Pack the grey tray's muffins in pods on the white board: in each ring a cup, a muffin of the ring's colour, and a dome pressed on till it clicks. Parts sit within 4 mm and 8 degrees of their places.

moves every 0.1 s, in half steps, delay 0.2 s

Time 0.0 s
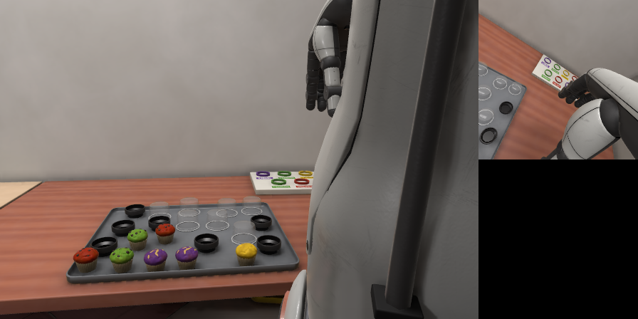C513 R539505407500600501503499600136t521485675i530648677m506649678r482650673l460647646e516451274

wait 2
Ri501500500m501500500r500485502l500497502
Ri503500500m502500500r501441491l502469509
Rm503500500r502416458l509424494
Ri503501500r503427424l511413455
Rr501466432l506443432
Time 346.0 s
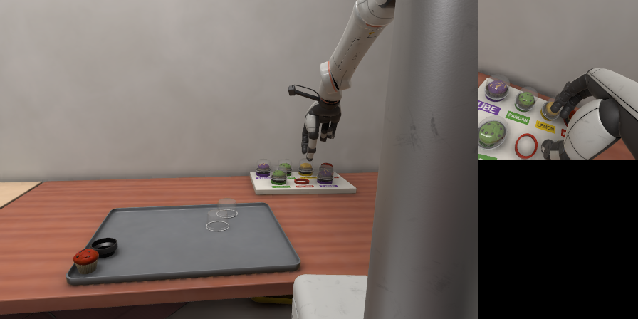C513 R554551516490599508509493599053t522529676i534604678m509604677r486557594l470556584e562451379

R423504423496474502500
R422504425496474502500
R422504425498474503500
R420504424498474503500
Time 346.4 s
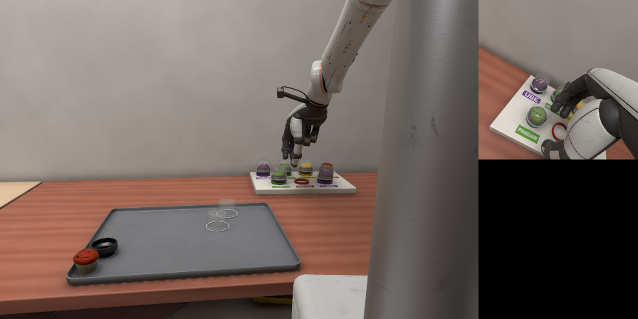C513 R537552499488599506490493599053t522529676i534604678m509604677r486557594l470556584e558443370

R420504424498474503500
R422504425498474503500
R422504425498474503500
R422506425498474503500
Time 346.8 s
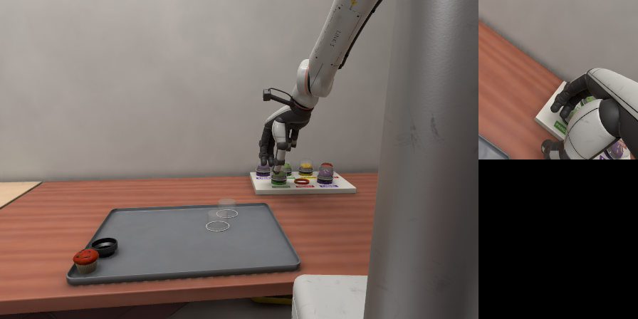C513 R519553482487599503472493596053t522529676i534604678m509604677r486557594l470556584e555438362

R422508425498474503500
R422514428498474503500
R429524432496476502500
R444532445496482502500
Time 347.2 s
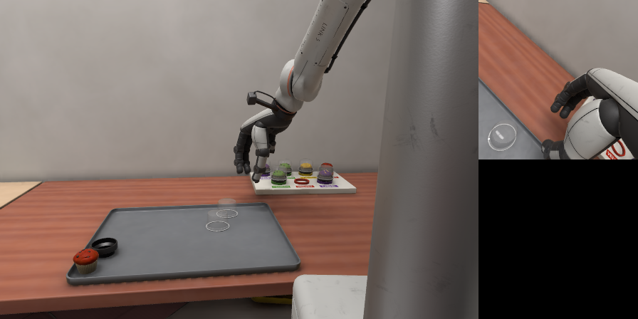C513 R502555466486599500454493588053t522529676i534604678m509604677r486557594l470556584e552435356

R466532468499488502500
R487526487
R498512496
hold
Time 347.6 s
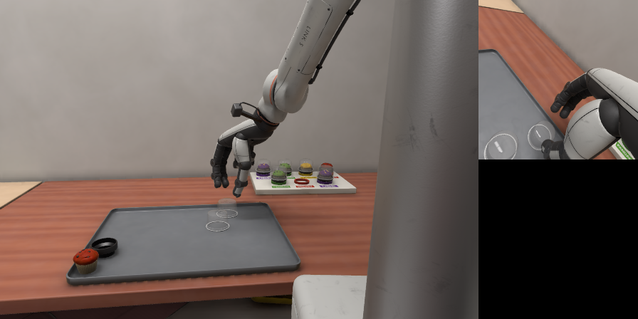C513 R492562456486599498444494583053t522529676i534604678m509604677r486557594l470556584e549436357

hold
R501498498
hold
R501506498
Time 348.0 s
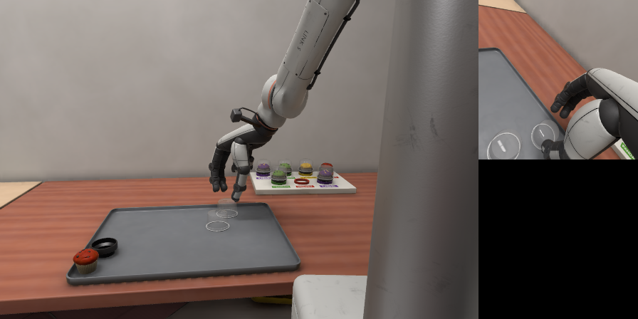C513 R492563456486599497444494583053t522529676i534604678m509604677r486557594l470556584e549436358

R501516498
R501526498
R501530498
R501528498
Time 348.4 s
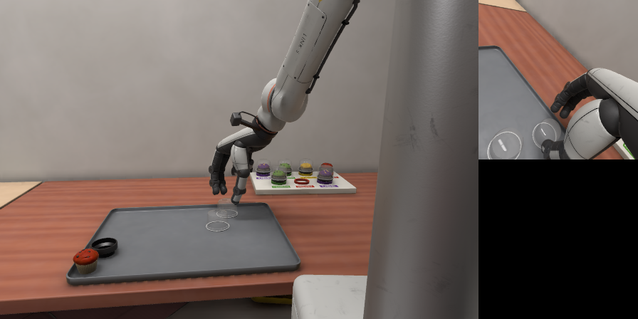C513 R492567456486599497444494583053t522529676i534604678m509604677r486557594l470556584e548437360

R501518498
R501510498
hold
hold
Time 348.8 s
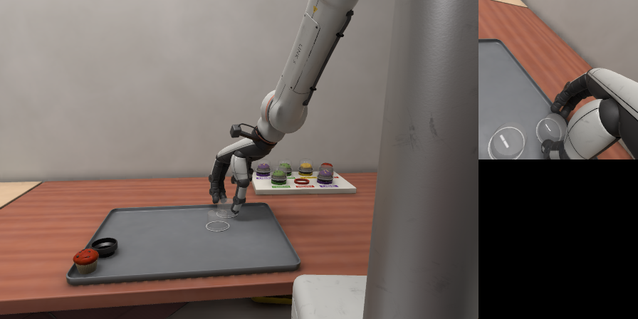C513 R491572456486599497444494583053t522529676i534604678m509604677r486557594l470556584e547439363

hold
hold
R504496498
hold
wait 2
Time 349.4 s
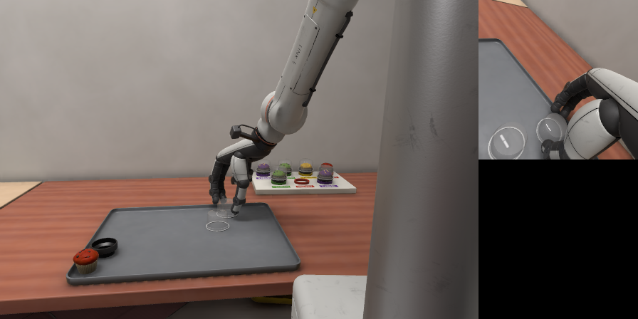C513 R492572456486599497444494583053t522529676i534604678m509604677r486557594l470556584e547439363

Rt500504500i500496500m500496500
hold
Rt500504500i500496500m500496500
Rt500503500i500496500m500496500
Rt500499500i500501500m500496500
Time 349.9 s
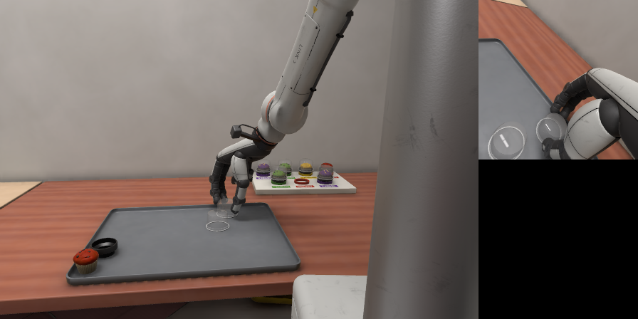C513 R492572456486599497444494583046t522532676i534600678m509600677r486557594l470556584e547439363

Rt499500500i499500500m500501500
Rt500504500i499499500m499500500r500500498l500500499
Rt500508499i499497500r500500496l501500496
R503492499t501506499m500498499r500500496
R503476499t500506499i500495499m500496499r500500496l501501496
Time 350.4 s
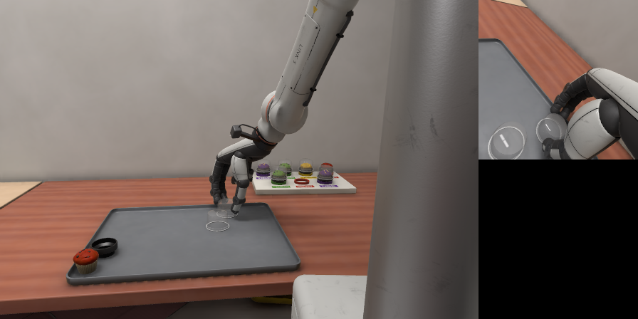C513 R492572456486599497444494583045t521533677i533600678m508600678r486557592l470556583e547439363

R503454499t500505499r500500496l501501496
R506428501r500500496
R520416514499506502500r500501496l500501497
R546430539500516500500r500501496l500501497
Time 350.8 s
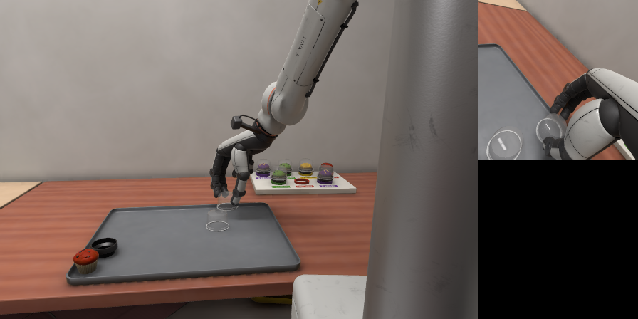C513 R492562456485599498444493583043t521534676i534599678m509598677r486557587l470557578e549436358

R568452562500522500500
R579472571500524500500r499501497l500501498
R582486573498526499500
R581494574500528500500
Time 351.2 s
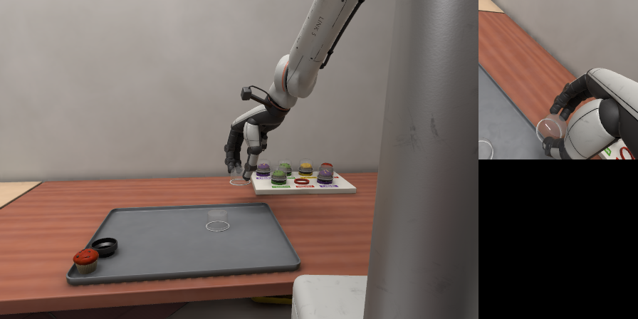C513 R505551468484599500457493590042t521534676i534598678m509598677r486558583l470558575e553435356

R581496574501528498500r500502499
R581498574501528498500
R580496573503528499500
R581496574504528498500
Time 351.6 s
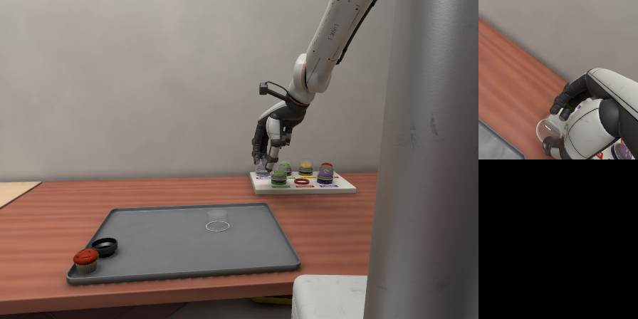C513 R522550485484599502476495597041t521535676i534598678m509597677r486560582l469559574e557439364

R581496574502526497500
R581498574501526498500
R581498574503528499500
R581498574504528498500
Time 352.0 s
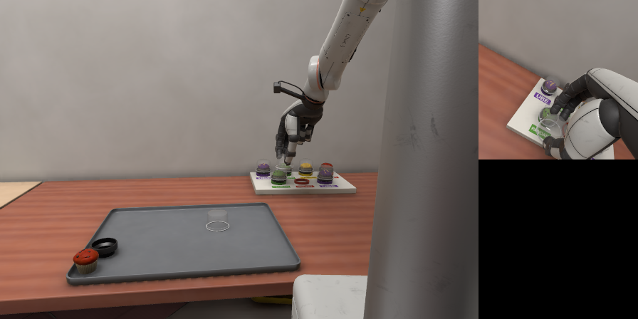C513 R540550502485599504496495600041t521535676i534597678m509597677r486560582l469559574e560445373

R580496573504528498500
R581496574502528497500
R580498573502528497500
R578500575504528498500
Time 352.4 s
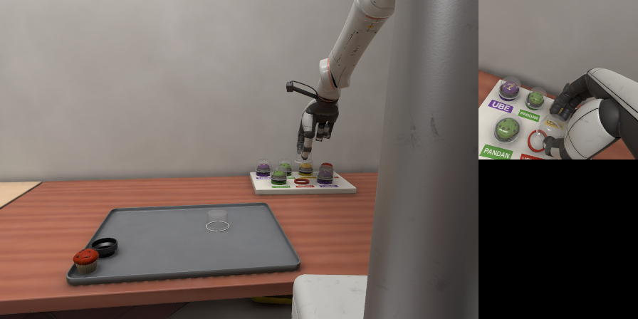C513 R560549521487599508520495598041t521535676i534597678m509597677r486560582l469559574e564454383

R577502574503526499500t500504500
R570506566501524498500
R559512557502522497500i499497500
R539518540504514498500t500505499m500497500
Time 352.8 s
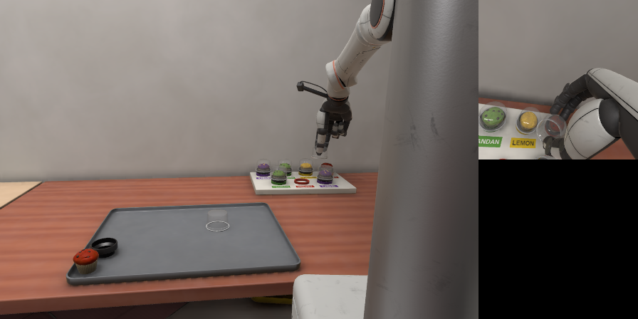C513 R574550535488599509536495593040t521535676i534597678m509597677r486560582l469559574e568471394

R523522523504508498500i500496500
R511514509t500506499
Ri500496499
Rm500497499
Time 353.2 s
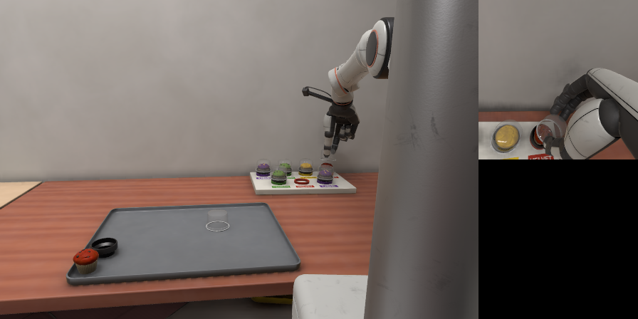C513 R581554541490599511543494590039t521536676i534596678m509596678r486560582l469559574e569482399

hold
hold
hold
R499500497
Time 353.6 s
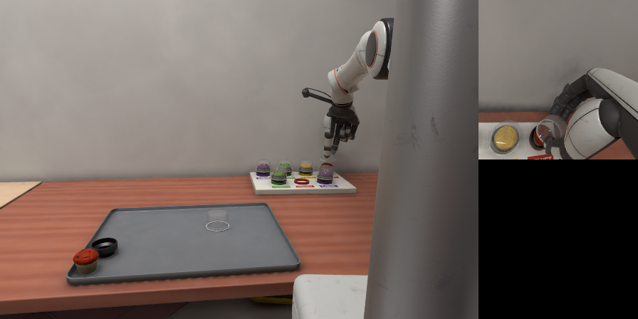C513 R581554541490599512543493590038t521536677i534596678m509596677r486560582l469559574e569481399

R498500499
hold
hold
hold
R501510498
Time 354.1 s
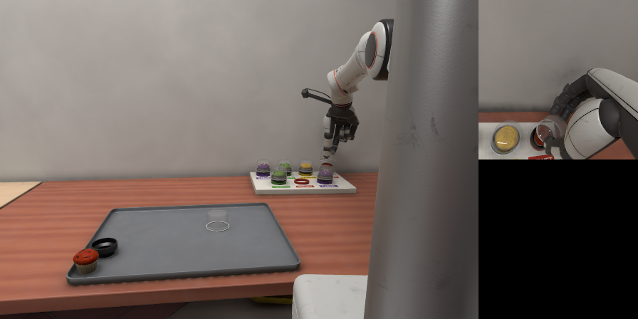C513 R580554542490599512543493590038t521536677i534596678m509596677r486560582l469559574e569482399

R501524498
R501532498
R499528497
R499522497
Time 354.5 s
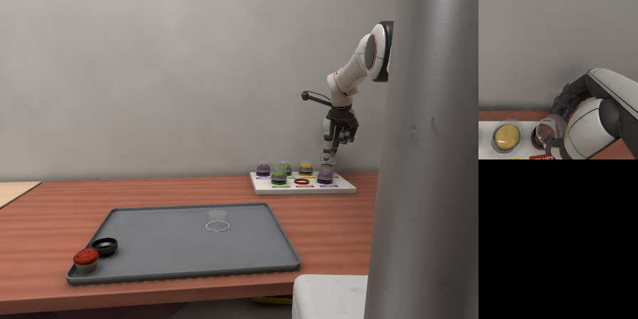C513 R580558542490599512543493590041t521534677i534596678m509597678r486560582l469559574e569483400

R499516497
hold
R501500498
Rt502509498
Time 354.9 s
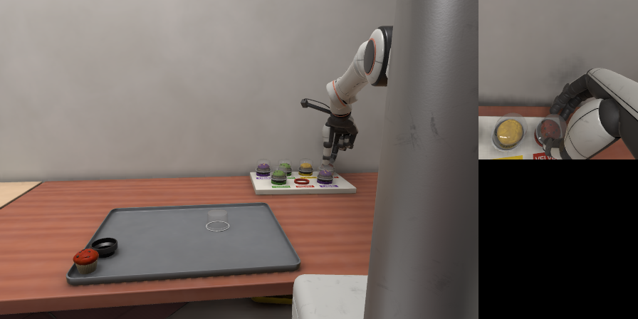C513 R580563542490599512543493590043t521533677i534597678m508597678r486560582l469559574e569484400

hold
Rt501507499i499497500m500498500
Rt500502500i500499500m500499500
Rt499500500i500500499m500501500
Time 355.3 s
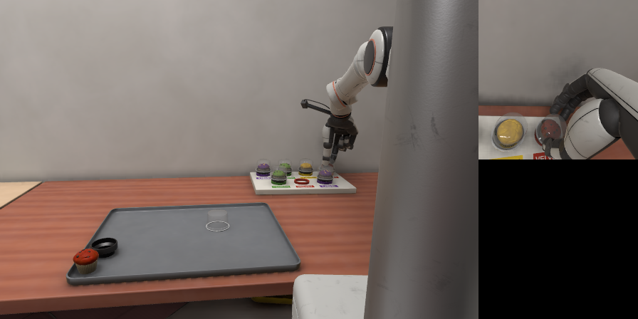C513 R580563542490599512543493590043t521533677i534598678m508597678r486560582l469559574e569485400

Rt499499500i500501500m500501500
Rt499498500i500502500m500502500
Rt500497500i500503500m500503500
Rt500496500i500504500m500505500r500499502l500499502
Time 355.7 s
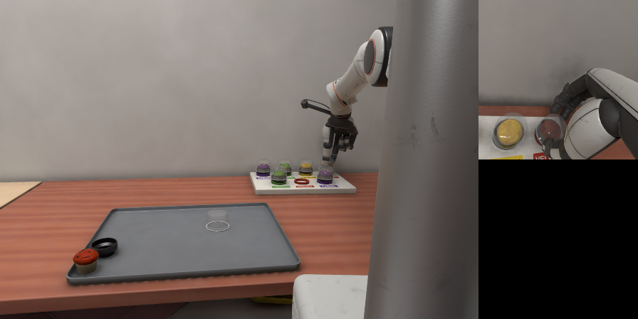C513 R580563542490599512543493590046t521531677i534599678m508599678r486560582l469559574e569485400

Rt500498500l500500504
Ri499502500r500496505l500500505
Rt501501500m501500500r500498508l500500505
R499494497l500499503
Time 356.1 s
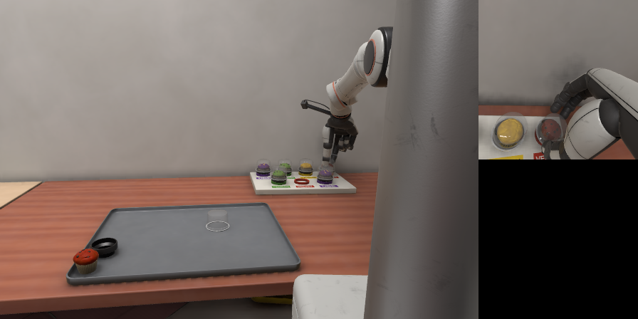C513 R580563542490599512543493590054t521528677i534603678m508604678r486558584l469558578e569485400

R500482496r500501505l501497505
R500468496r500500503l501498504
R502460497r500500503
R500464496
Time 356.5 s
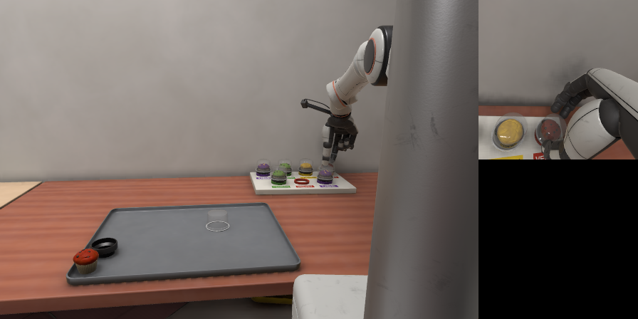C513 R580560542490599512543493590053t521529677i534604678m509603678r486557591l469556582e569483400

R500476496
R499490497
hold
R501500498
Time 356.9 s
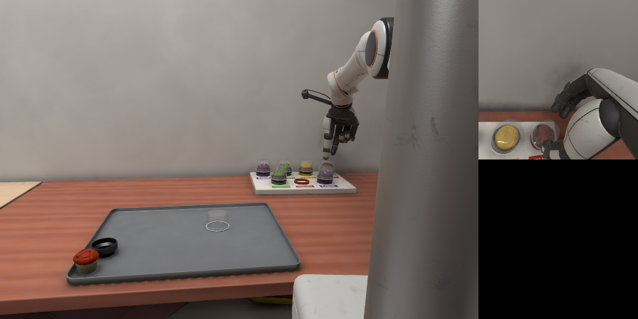C513 R580554541490599512543493590053t521529677i534604678m509603678r486557594l470556584e569481399

hold
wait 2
R502496497
hold
hold
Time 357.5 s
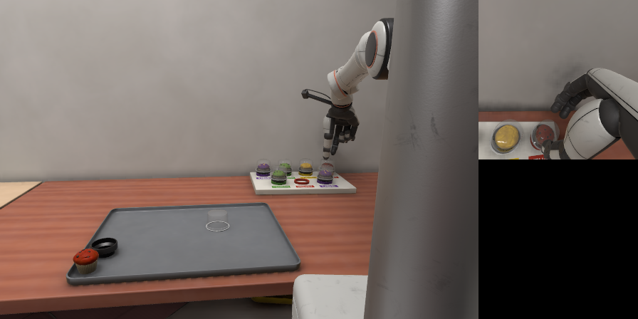C513 R580554541490599512543493590053t521529677i534604678m509603678r486557594l470556584e569481399

hold
Rt500504500i500497500m500497500
Rt500509500i500491500m500491500
R500498500499498497500t500513500i500488500m500487500
R500498500500496496500t500512500i500488500m500487500
R498498499500496496500t500512500i500487500m500487500
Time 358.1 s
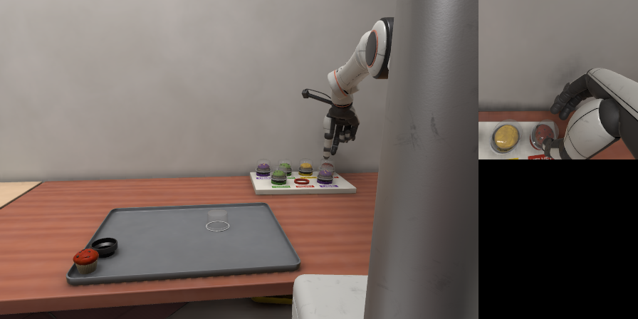C513 R581554542491599511542493590033t522539677i534594678m509593678r486557594l470556584e569482399

R498496499501496494500t500511500i500489500m500494500
R498498499500494493500t500504500i500494500m500494500
R497498501500494493500t500501499m500499499
R499498502500494493500t500504498i500497499m500495498r500500499l501500499
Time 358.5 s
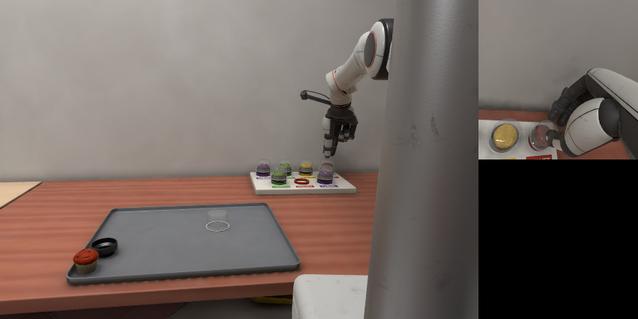C513 R581554542495599511539491592012t522550677i534582678m509584678r486557594l470556584e568482399

R499496502500494493500t500502500i500499500m500498500r499500500l501500500
R498498499500494493500t500504499i500497499m500498499r500500499
R498500499501494494500t501508498i499495499m499496499r500501497l500500497
R498498499500494496500t500500501i500501500m500501500r500500501l500500501
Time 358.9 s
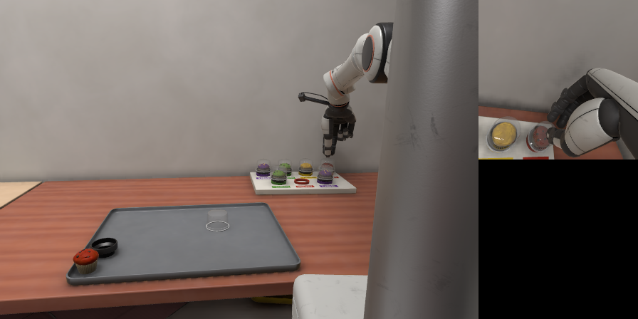C513 R580554542500599511534490593007t522552676i534581678m509581678r486557593l470556584e568483400

R501498498500496496500t499498501r500500501
Ri501503501
R499500497
R498500499500498500500
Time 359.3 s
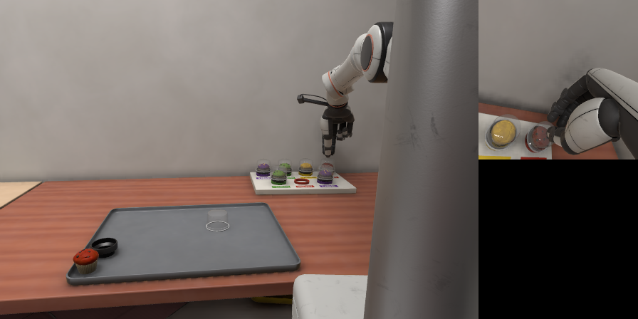C513 R581555543503599511531488594008t521552676i534581678m509581677r486557594l470556585e567483400

R499502497
R502504497
R501504498
R501508498
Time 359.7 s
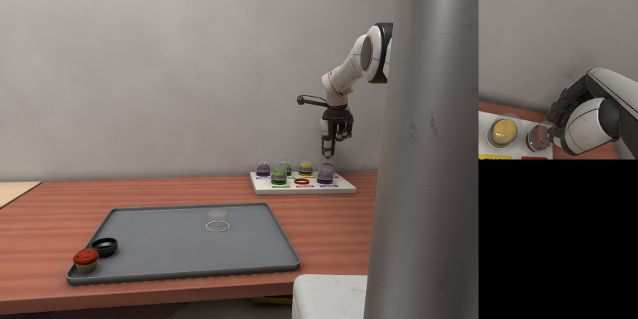C513 R580556543503599511530489595008t521552676i534581678m509581677r486557594l470556585e567483400

R499510497
R500516496
R501524494
R501532494t500498501
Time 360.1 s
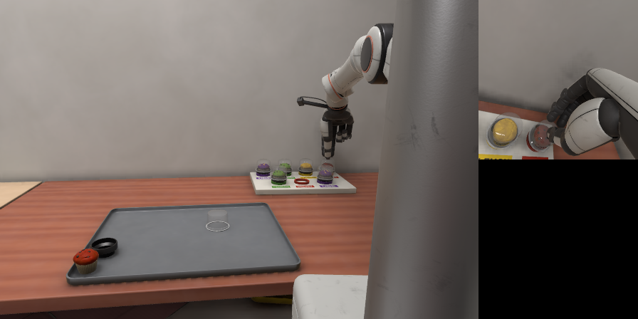C513 R580556543503599511530488595006t521554676i534581678m509581677r486557594l470556585e567483400

R500540493t500496502
R500546493t500495502
R501548494t500494502
Rt500492502
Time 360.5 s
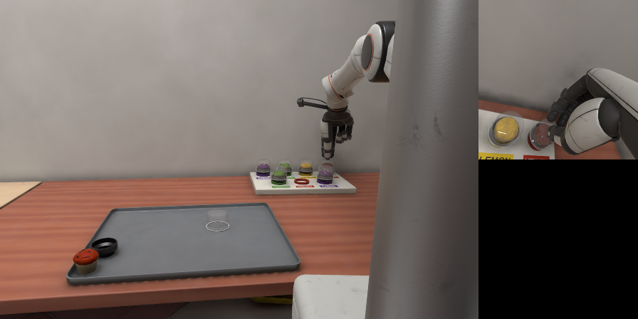C513 R580557542503599512530488595003t521557675i534581678m509581677r486557594l470556585e567483400

Rt500491503
Rt500489503
Rt500488504
R502544497t500484504i500503500m500503501
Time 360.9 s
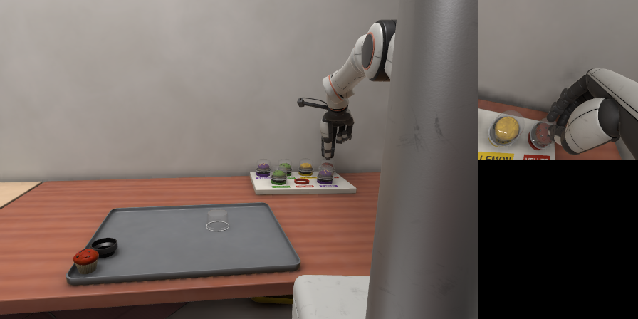C513 R580557542502599512530488595003t521557675i534581678m509581677r486557594l470556585e568483400

R503520499t500476503i500509500m500508500
R502494504t500468502i500514500m500513500
R502488501t499462500i500517500m500517500
R500486500t500473498i500515500m500515500
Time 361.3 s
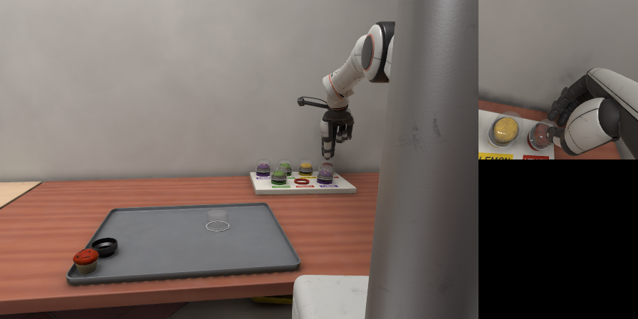C513 R580556543503599510530489595038t522532678i534591678m509591678r486557594l470556585e568484400

Rt500497499
R502492497502502501500t500510500
R502500497501504503500t500513500
R502498497501504503500t500508500
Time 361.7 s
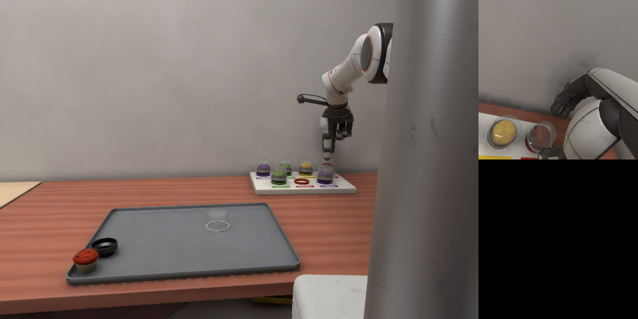C513 R580554543503599511531489595061t522521676i534603678m509603678r486557594l470556585e567483400

R500498496500504504500
R501498494500504507500
R503498495500506507500
R503496495500506507500
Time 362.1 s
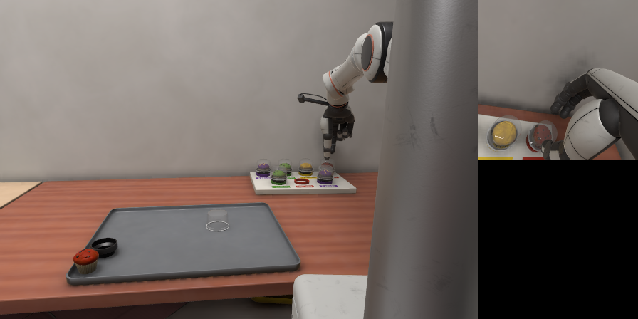C513 R580554542499599511534490594053t522529676i534604678m509604678r486557594l470556585e568482400

R502498497500506507500
R503498495500506507500
R501498494500506507500
R501496494501506505500
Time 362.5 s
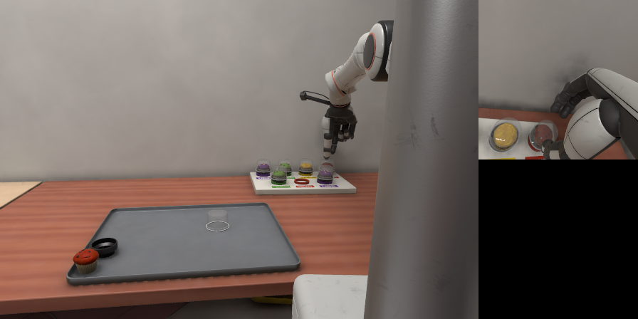C513 R580555542494599511539492592053t522529676i534604678m509604678r486557594l470556585e569482399

R502498497500506504500
R502500497500504504500
R502500497
hold
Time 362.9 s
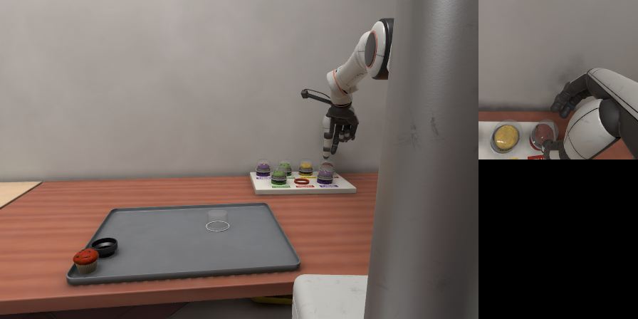C513 R581555541490599512543493590053t522529676i534604678m509604678r486557594l470556585e569482399

hold
hold
R498510499
R498522499
